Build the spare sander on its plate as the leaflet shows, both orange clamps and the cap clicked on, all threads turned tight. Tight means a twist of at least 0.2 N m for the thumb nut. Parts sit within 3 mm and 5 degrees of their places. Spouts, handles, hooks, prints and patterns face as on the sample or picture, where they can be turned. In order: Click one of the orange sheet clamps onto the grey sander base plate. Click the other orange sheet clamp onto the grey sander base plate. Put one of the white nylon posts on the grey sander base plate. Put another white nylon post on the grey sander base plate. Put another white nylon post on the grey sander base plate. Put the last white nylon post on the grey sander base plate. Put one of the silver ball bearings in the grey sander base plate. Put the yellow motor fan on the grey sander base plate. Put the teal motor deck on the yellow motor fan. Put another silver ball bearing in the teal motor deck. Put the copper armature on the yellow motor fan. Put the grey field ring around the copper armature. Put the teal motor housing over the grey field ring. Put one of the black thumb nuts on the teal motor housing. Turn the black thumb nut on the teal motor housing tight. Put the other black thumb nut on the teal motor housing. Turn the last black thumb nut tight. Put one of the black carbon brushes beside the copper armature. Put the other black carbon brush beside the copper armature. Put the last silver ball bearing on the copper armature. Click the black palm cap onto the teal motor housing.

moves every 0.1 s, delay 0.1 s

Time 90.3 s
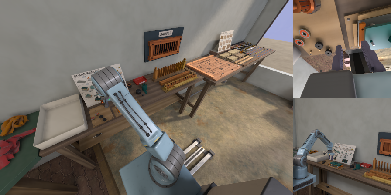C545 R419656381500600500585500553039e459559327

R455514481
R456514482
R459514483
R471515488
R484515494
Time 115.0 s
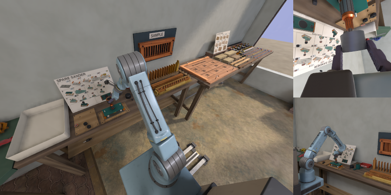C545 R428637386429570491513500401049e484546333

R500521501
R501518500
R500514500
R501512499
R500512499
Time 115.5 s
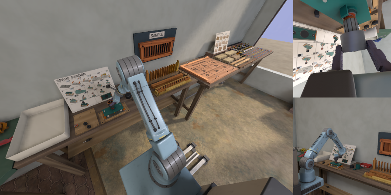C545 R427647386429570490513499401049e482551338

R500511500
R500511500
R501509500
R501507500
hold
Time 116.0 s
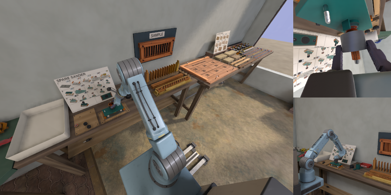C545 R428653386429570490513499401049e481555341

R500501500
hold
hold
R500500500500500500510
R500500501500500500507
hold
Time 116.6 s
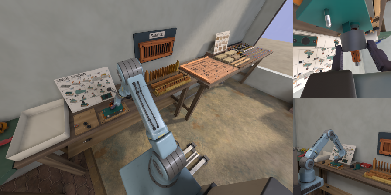C545 R428653386430570490513499401054e481555342

hold
hold
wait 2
R500490500
R501479502501499499500
R505473508508493498500
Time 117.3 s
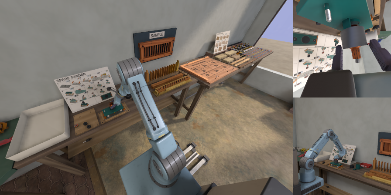C545 R428650387430570490513499401056e481555341

R509473515515485496500
R513483520519480494500
R515494522521477493500
R516502524521475493500
R517505524521473493511
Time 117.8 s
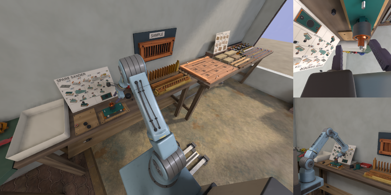C545 R434641396440580492545525414056e484550339

R516507523520473493500
R516507523518473493500
R517508522517472492500
R516508522516472492500
R516508522515471492500
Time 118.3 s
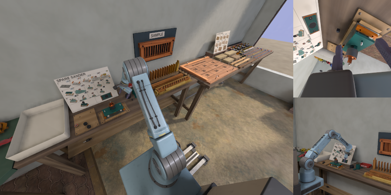C545 R443645408456590494584538462067e486556345

R516508523514471492500
R517508524513470492500
R516507523512470492500
R517507522511470491500
R517508522510469491500
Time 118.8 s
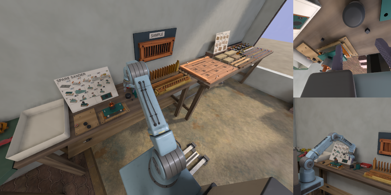C545 R452649421474596496594526522067e488563352

R516508523508468491500
R517507523507469491500
R517507523506469491500
R516508522504469491500
R513512518503475492500
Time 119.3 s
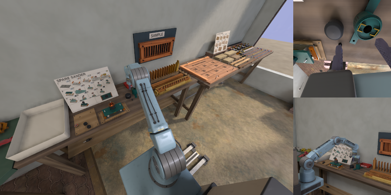C545 R461653433493600499567506574067e489574360

R509514512502483494500
R504509506501491497500
R501504502
hold
R500500500500500500500
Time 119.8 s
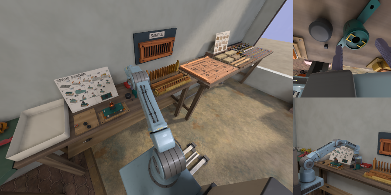C545 R465658438500600500549500587067e489582364

R500500500
R500501500
R500505501
R500510502
R500514502
R500516501
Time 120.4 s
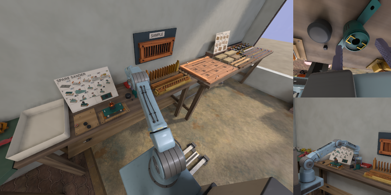C545 R465660438500600500549500587067e489583364

R500515500
R500513500500500500485
R501507501
hold
hold
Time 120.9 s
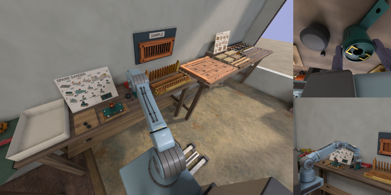C545 R465667438500600500549500587058e488587366

hold
R499490500500501500500
R497478497500502500490
R491468488501507500500
R484465478500513500500e487466478
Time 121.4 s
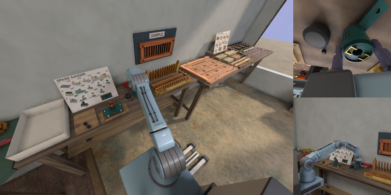C545 R464662438500600500550500587057e488585365

R479467472500517500500
R478474471500519500500
R478478470499519500500
R478480470499518499500
R478480470499519499500
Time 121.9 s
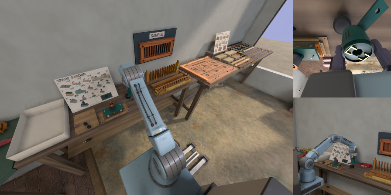C545 R454647424500600500574500567057e481568352

R478480471500519500500
R478479470500519500500
R478480470500518500500
R478480471500518500500
R478480471499519500500
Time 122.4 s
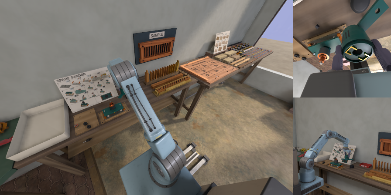C545 R442636408500600501593500536057e474557338

R478480470499519500500
R478481471500518499500
R477483470500518499500
R478488471500518500500
R479497472500518500500
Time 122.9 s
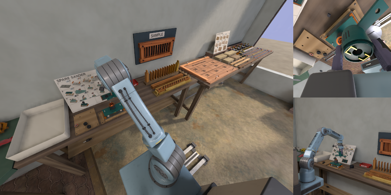C545 R430625392500600500600500502057e468550324

R481506474500516500500
R489516484500510500500
R495520493499505500500
R499513499
R500504500500500500500
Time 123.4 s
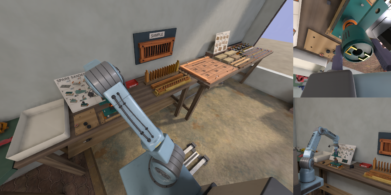C545 R422630381500600500598500478057e462549317

hold
R500500500
R500502500
R499508501
R499515502
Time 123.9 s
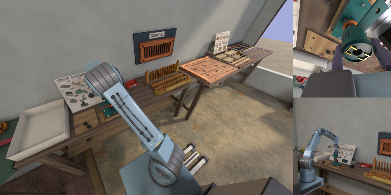C545 R422631381500600500598500478057e462550317

R499521502
R500521501
R500518500
R501516499
R500513499
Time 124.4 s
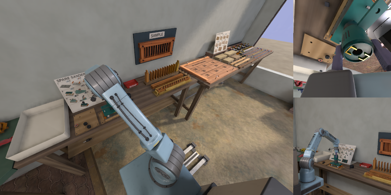C545 R421641382500600500598500478057e460554320

R500513499500501500500
R500516500
R500517500
R500516499
R500515499
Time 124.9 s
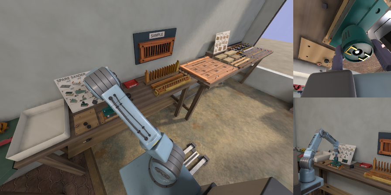C545 R421648382501600501597500477057e458556321

R500514499
R500513499
R500512499
R500510499
R500507499
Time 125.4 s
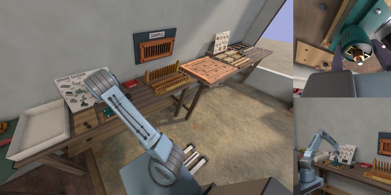C545 R421654382500600501597500478057e456559323

R499506499
R499504499
R499501499
R500500499
hold
hold
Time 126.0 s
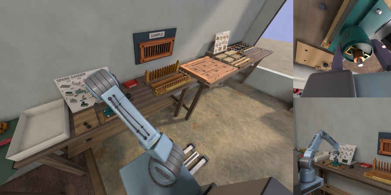C545 R422654382500600501597500477057e456559323

hold
R499500500500500500510
R498500500
hold
hold
hold
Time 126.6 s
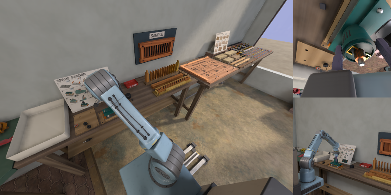C545 R421654382500600501597500477067e456559322

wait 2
R500491500
R500480500
R498466499500498500500
R495457497500496500500
R488458489500489500500
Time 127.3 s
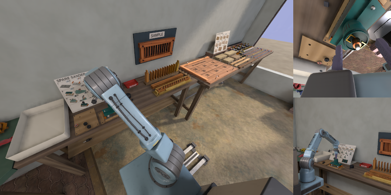C545 R420643381500600501598500479067e458555320

R479466481500481500500
R471487475500475500500e494498488
R466505471500470500500
R466521470499469499500
R468528471500471500468
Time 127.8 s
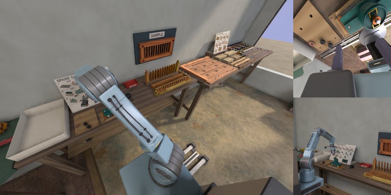C545 R406634370500600501598500522067e458552314

R468532472500472500500
R469533471500472500500
R471533473500473501500
R471533473500473501500
R471532474500474500500
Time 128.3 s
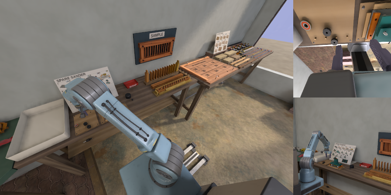C545 R390652355500600500573500569050e449561313

R472532476500475500500
R481527483500483500500
R490521490500491501500
R496511496500496501500
R499504499
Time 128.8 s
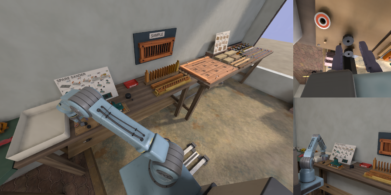C545 R379666345500600500547500589035e440572313

hold
hold
R500504501
R500510501
R501513501
R501511501500500500486
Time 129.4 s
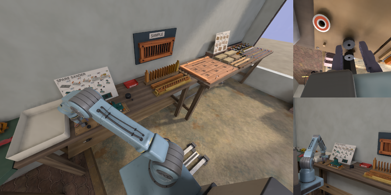C545 R379669346500600500546500589035e440574313

R501506501
R500502502
R500500501
R500500500500500500493
hold
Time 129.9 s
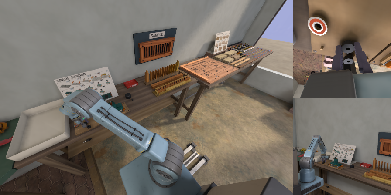C545 R379672346500600500546500589025e439575314

R500500500
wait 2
R502490501
R505479503500497500500
R516471511500489500500
R528469519500481500500
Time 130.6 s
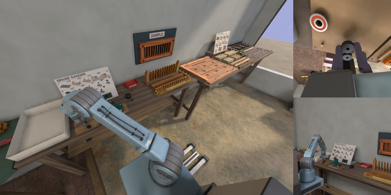C545 R380667347500600500545500589024e441572314

R538469525500475500500
R540471525500472500500
R540474526500472499500
R541474526500472499500
R541474526500472500500
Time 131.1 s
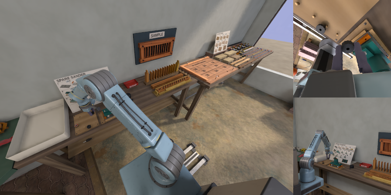C545 R399651359500600500501500600024e458557322

R541474526500472500500
R541476526500473500500
R540478526500473500500
R539482525500473500500
R539486526500473500500
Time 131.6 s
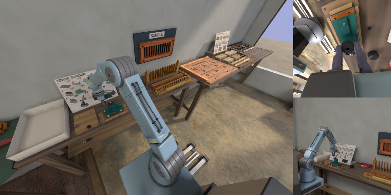C545 R421638372500600500452500588024e477547329

R537495525500475500500
R535503524500476500500
R530515519500479500500
R522525514500484500500
R513531509500490500500
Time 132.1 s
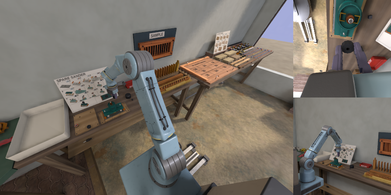C545 R441637385500600500418500557024e491545336

R508532505500495500500
R503528502
R501524501
R500513500
hold
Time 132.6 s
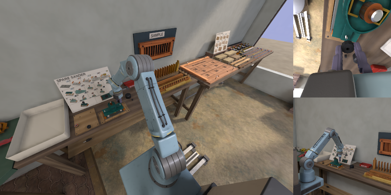C545 R445653387500600500412500548024e491551343

hold
R500500500
R500501500
R500505500
R499508499500500499500
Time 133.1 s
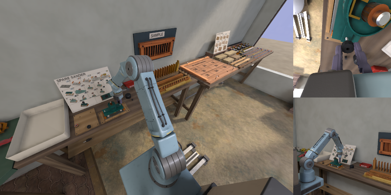C545 R445654387500600500413500548024e491552344

R499509499
R500507500
R500506500
R500506500e496503500
Re496502499
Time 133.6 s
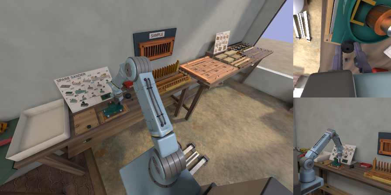C545 R445658387501600500413501548024e489554345

hold
hold
R499501499500513500500
R498501497500528500500
R496501497500543500500
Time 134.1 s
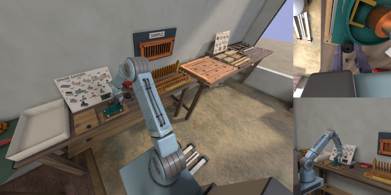C545 R445658387501600500416501555024e487554344

R495501496500554500500
R494501497500559499500
R493501498500561499500
R493502500500560499500
R494502501500560499500
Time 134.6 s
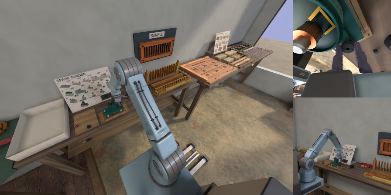C545 R442658386501600500498500600024e478553338

R494502503500560499500
R495502504500560499500e475507487
R496502505500560499500
R497502505500560499500
R499503506500560499500
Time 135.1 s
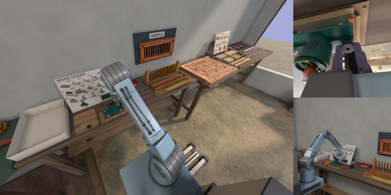C545 R440658387501600499589500545024e467556331

R500503506500561499500
R502503506500559498500
R503503505500560498500
R504503504500561499500
R505503503500561499500
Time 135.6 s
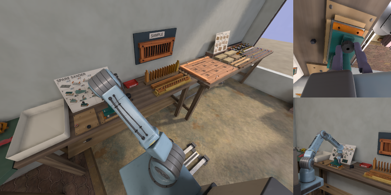C545 R440658391501600500580499440024e456561326

R506503502500560499500e478518489
R506503501500559499500
R505503500500548499500
R504503499500535499500
R502503499500520500500
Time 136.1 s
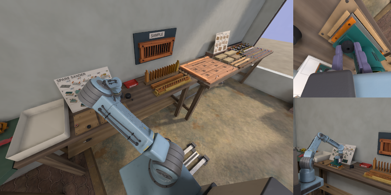C545 R442658392501600499487499401024e446569320

R501503499500507500500
hold
hold
R500502500500500500510
R500500501500498500500
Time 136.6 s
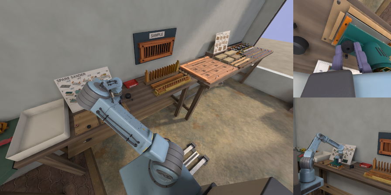C545 R443658392501600499469500405024e445570319

R499500502500486500500
R497500502500472500500
R495500501500458500500
R493500499500447500500
R493499498499441501500
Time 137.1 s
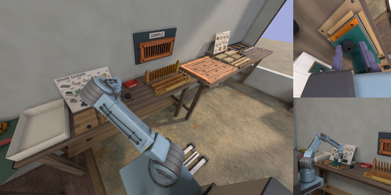C545 R442659392501600500519499402034e448567322

R494499496499441501500
R495500495500441501500
R496500493500441500500
R498500493499441500500
R499500492499441501500
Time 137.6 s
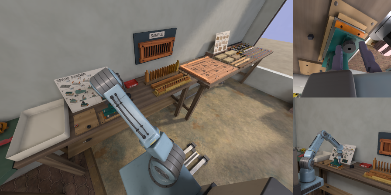C545 R439658390501600499596499473034e459560327

R501500492500440501500e517490507
R502500493500440501500
R504500494500439500500
R506499495500441500500
R507499496500440501500
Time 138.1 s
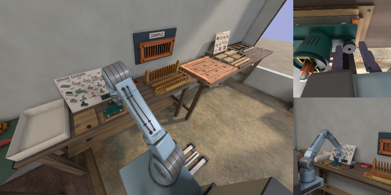C545 R440659386501600499566500575034e469555332

R507500498500440501500
R508501500500441500500
R507500500499441500500
R508500502499441501500
R507500504500442501500
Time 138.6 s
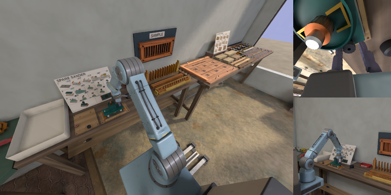C545 R444659385501600499460501592034e481553339

R504500505500453500500
R502500504500465500487
R500501503500481501500
R499500501500496500500
R498500500500512500500
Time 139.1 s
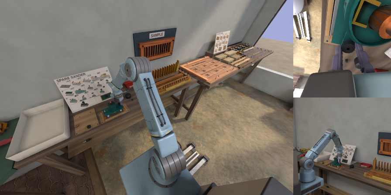C545 R445659387501600500413501548026e489554345

R497500498500527500492
R496500497500544500500
R495500497500555500500e478497485
R494500498500559499504
R494500499500560499500
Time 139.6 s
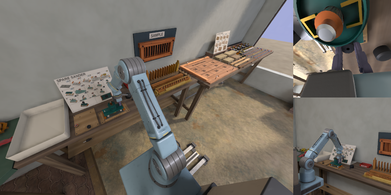C545 R443659386501600499465501594025e483553341

R494501500500560499500
R494501501500560499500
R494501503500560499500
R495501504500559499500
R496501505500558499500
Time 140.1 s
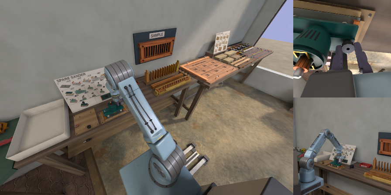C545 R440659387501600499570500572025e471554334

R498501505500559499500
R499501506500559499500
R500501506500559499500
R502501506500559498500
R503501505500560498500e477514488
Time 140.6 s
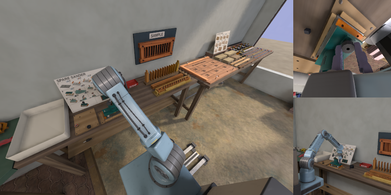C545 R439659390500600500595500469025e461559328

R504501504500560499500e477515488
R505501503500559499500
R506501502500559499500
R506501501500557499500
R505501500500548499500
